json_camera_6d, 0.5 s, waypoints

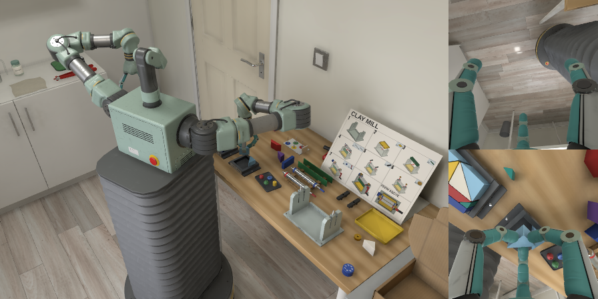R 96 -3 1842, 4 80 60, 78 35 -52, 17, tips 0 -17 132, 14 8 132, -14 8 132. L -401 -282 1863, 4 80 60, 82 31 -47, 142, tips 0 82 147, 71 -41 147, -71 -41 147. Base. Camera 1187, -4 -80 -60
{"right": {"position": [0.096, -0.003, 1.842], "rotation": [0.620, -0.488, 0.614, 0.784, 0.346, -0.516], "gripper": 0.017, "thumb": [0.000, -0.017, 0.132], "index": [0.014, 0.008, 0.132], "middle": [-0.014, 0.008, 0.132]}, "left": {"position": [-0.401, -0.282, 1.863], "rotation": [0.566, -0.514, 0.644, 0.823, 0.314, -0.473], "gripper": 0.142, "thumb": [0.000, 0.082, 0.147], "index": [0.071, -0.041, 0.147], "middle": [-0.071, -0.041, 0.147]}, "base": [0.000, 0.000, 0.000]}

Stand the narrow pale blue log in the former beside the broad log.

{"right": {"position": [0.096, -0.002, 1.845], "rotation": [0.612, -0.496, 0.616, 0.790, 0.343, -0.508], "gripper": 0.002, "thumb": [0.000, -0.015, 0.131], "index": [0.012, 0.007, 0.130], "middle": [-0.010, 0.007, 0.130]}, "left": {"position": [-0.400, -0.282, 1.863], "rotation": [0.566, -0.515, 0.644, 0.823, 0.315, -0.472], "gripper": 0.142, "thumb": [0.000, 0.082, 0.147], "index": [0.071, -0.041, 0.147], "middle": [-0.071, -0.041, 0.147]}, "base": [0.000, 0.000, 0.000]}
